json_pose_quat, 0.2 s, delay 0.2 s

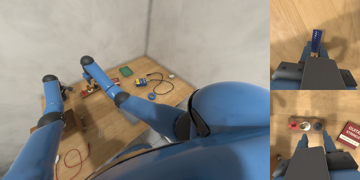R 725 43 910, 31 15 -94, 44 -90 0, 46. L 746 314 803, 10 20 -97, 89 -45 0, 24. Base. Camera 99 -34 1437, 56 -28 -78, -45 -89 0
{"right": {"position": [0.725, 0.043, 0.910], "rotation": [0.040, -0.959, -0.220, -0.172], "gripper": 0.046}, "left": {"position": [0.746, 0.314, 0.803], "rotation": [0.058, -0.846, -0.521, -0.097], "gripper": 0.024}, "base": [0.000, 0.000, 0.000]}

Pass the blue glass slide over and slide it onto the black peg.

{"right": {"position": [0.727, 0.045, 0.923], "rotation": [0.066, -0.960, -0.215, -0.169]}, "left": {"position": [0.748, 0.300, 0.842], "rotation": [0.026, -0.877, -0.471, -0.088], "gripper": 0.000}}
